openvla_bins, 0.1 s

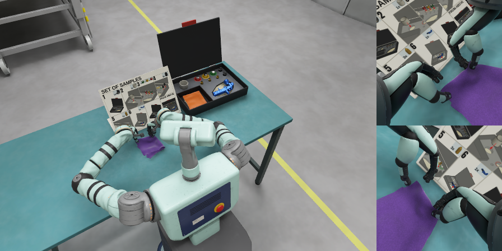R -208 56 1498, -9 81 58, -68 -47 56, 1, tips 13 33 103, 18 46 105, 3 47 104. L -287 70 1465, 22 58 78, 25 74 -62, 35, tips 13 -15 105, 18 -63 106, 3 -63 105. Base. Camera 1180, 0 -66 -75

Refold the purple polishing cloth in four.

128 128 128 128 128 128 0 128 128 128 128 128 128 128 128 128 127 128 131 127 127 130 99 128 127 128 128 128 128 128 128 128 128 128 128
